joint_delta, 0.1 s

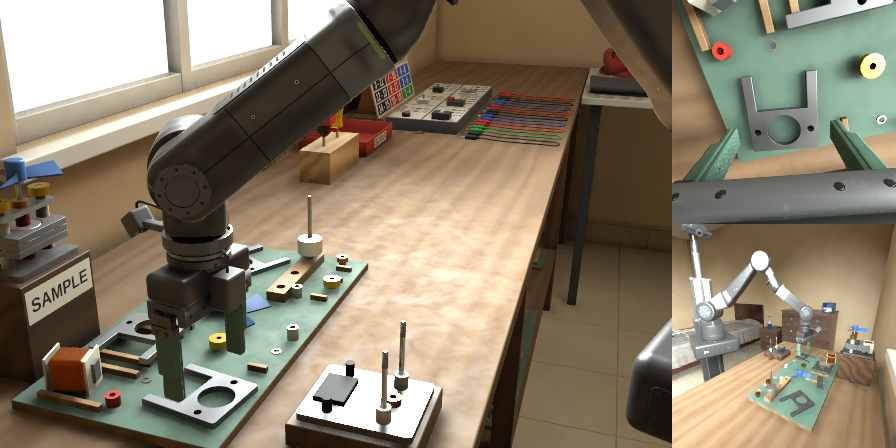R joints -46 58 69 0 52 34, 523 381 57, 0 0 -100, 21 -98 0, 94. Torso joints 491. Base. Camera -18 809 466, 61 -72 -35, -76 -65 0

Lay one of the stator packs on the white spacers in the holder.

R500517499500484500500 B500500500
